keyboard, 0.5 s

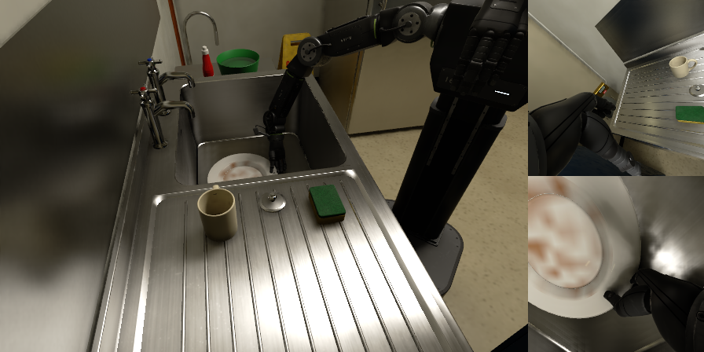R 22 849 912, 10 27 -96, -4 96 27, 0, tips 30 47 98, 19 52 105, 4 43 103, -10 44 100, -23 49 91. L 307 237 470, 0 100 0, 59 0 81, 81, tips 13 10 103, 18 -89 104, 3 -90 105, -11 -90 102, -24 -88 86. Camera 882, -2 69 72, 100 3 0

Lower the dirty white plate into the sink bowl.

R> d13 r1 s33 q1
